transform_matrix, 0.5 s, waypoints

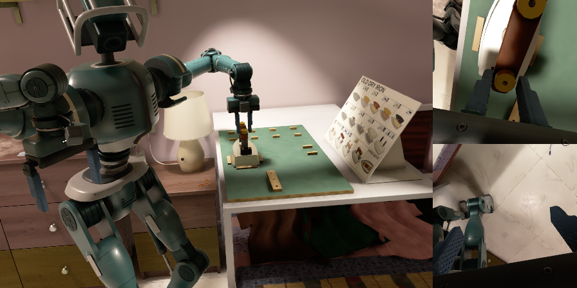R 307 -370 275, 0 0 -100, 0 -100 0, 110. L 267 363 147, 0 0 -100, 77 63 0, 31. Base. Camera 901 -714 603, -53 76 -38, 83 56 -6
right matrix: 1.000 0.000 0.001 0.307 0.000 -1.000 -0.001 -0.370 0.001 0.001 -1.000 0.275; gripper: 0.110
left matrix: -0.632 0.775 0.005 0.267 0.775 0.632 0.002 0.363 -0.002 0.005 -1.000 0.147; gripper: 0.031
base: 0.000 0.000 0.000

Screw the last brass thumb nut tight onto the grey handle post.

left matrix: -0.645 0.764 0.000 0.267 0.764 0.645 0.003 0.363 0.002 0.002 -1.000 0.147; gripper: 0.015
